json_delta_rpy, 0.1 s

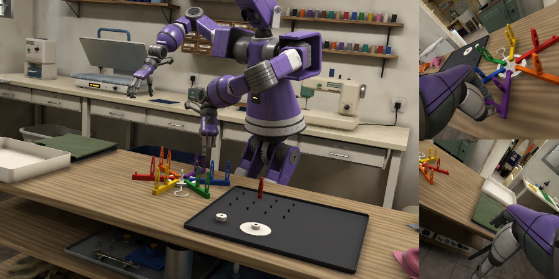R 371 -389 222, 0 0 -100, 95 30 0, 96, tips 15 -12 123, 21 106 124, 4 106 125, -13 107 122. L 386 103 78, 1 1 -100, -50 -87 -1, 0, tips 14 -34 124, 16 -55 125, 6 -45 63, -10 -38 59. Base. Camera 1404 1348 489, -63 -75 -22, -78 62 9

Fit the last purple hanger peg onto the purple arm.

{"left": {"position": {"x": -0.1, "y": -0.5, "z": -3.5}}}
